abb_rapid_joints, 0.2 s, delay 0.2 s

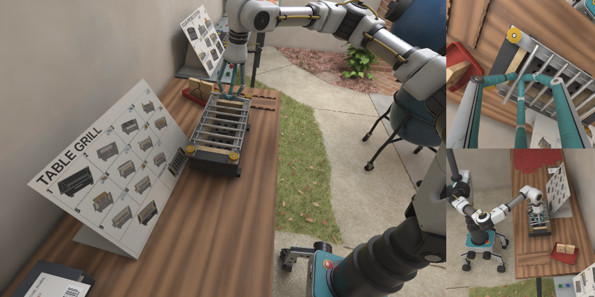R joints 112 46 -97 94 99 -91 -51, 661 -265 1011, 8 1 -100, -14 99 0, 5, tips 0 -14 200, 6 4 199, -4 4 200. Torso joints 293. Base. Camera 447 443 1462, 22 -68 -70, -94 -34 3
MoveAbsJ [111.9,46.2,-96.7,93.9,98.9,-91.4,-50.7], vmax, fine, tool0;
g_MoveTo 4.9;
Set_thumb [0.0,-14.2,199.6];
Set_index [5.6,4.0,199.4];
Set_middle [-4.0,3.7,199.8];
Set_torso [293.5];
Set_base [0.0,0.0,0.0];

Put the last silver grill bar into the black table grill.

MoveAbsJ [111.6,46.1,-96.7,93.7,98.9,-91.1,-50.5], vmax, fine, tool0;
g_MoveTo 0.0;
Set_thumb [0.0,-8.8,197.9];
Set_index [-0.2,-0.4,196.5];
Set_middle [3.1,-2.0,196.4];
Set_base [0.1,0.1,0.0];
